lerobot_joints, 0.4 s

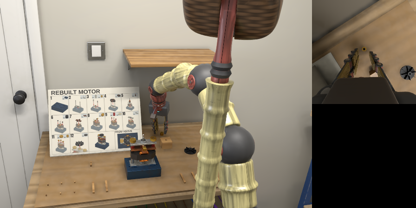R joints 3 23 21 74 -17 48 48, 761 -98 55, 25 -23 -94, -67 -74 0, 36. Torso joints 23. Base. Camera -439 520 766, 83 -40 -39, -42 -91 5
{"j1.pos": 3.1, "j2.pos": 22.9, "j3.pos": 20.7, "j4.pos": 73.9, "j5.pos": -16.6, "j6.pos": 47.9, "j7.pos": 48.5, "grip.pos": 27, "t1.pos": 23.1, "forward.pos": 0.0, "left.pos": 0.0, "turn_left.pos": 0.0}

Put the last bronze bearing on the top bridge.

{"j1.pos": 4.1, "j2.pos": 25.2, "j3.pos": 20.4, "j4.pos": 71.9, "j5.pos": -16.3, "j6.pos": 47.7, "j7.pos": 47.3, "grip.pos": 22, "t1.pos": 23.1, "forward.pos": -0.1, "left.pos": 0.0, "turn_left.pos": 0.0}
